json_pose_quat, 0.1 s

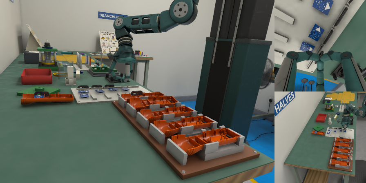R 300 -180 28, 4 -11 -99, 8 -99 12, 3, tips 0 -11 135, 8 5 134, -8 4 134. Base. Camera 537 634 225, -35 -90 -27, -94 34 8
{"arm": {"position": [0.300, -0.180, 0.028], "rotation": [0.058, 0.997, 0.042, 0.020], "gripper": 0.003, "thumb": [0.000, -0.011, 0.135], "index": [0.008, 0.005, 0.134], "middle": [-0.008, 0.004, 0.134]}, "base": [0.000, 0.000, 0.000]}

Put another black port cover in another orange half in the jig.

{"arm": {"position": [0.300, -0.166, 0.065], "rotation": [0.083, 0.995, 0.041, 0.042], "gripper": 0.000, "thumb": [0.000, -0.006, 0.132], "index": [0.002, 0.001, 0.130], "middle": [-0.002, 0.000, 0.130]}}
